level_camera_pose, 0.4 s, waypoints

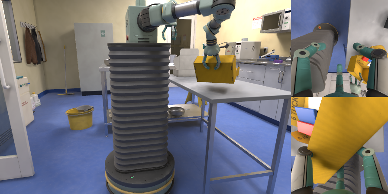R 434 93 1153, 24 91 35, -52 42 -74, 47, tips 0 -37 147, 22 18 147, -22 18 146. L 205 -103 1495, 0 100 0, 77 0 64, 79, tips 0 48 146, 41 -24 146, -41 -23 147. Base. Camera 1071, 0 25 97, 100 1 0
R609523538524591535448542426047t500500500i500500500m500500500 L551474624500600500577500564079t500500500i500500500m500500500 B500500500

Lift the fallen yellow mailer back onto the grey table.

R610535541519594528446534423032t500502500i500495499m499496500 L551474624500600500577500564080t500499500
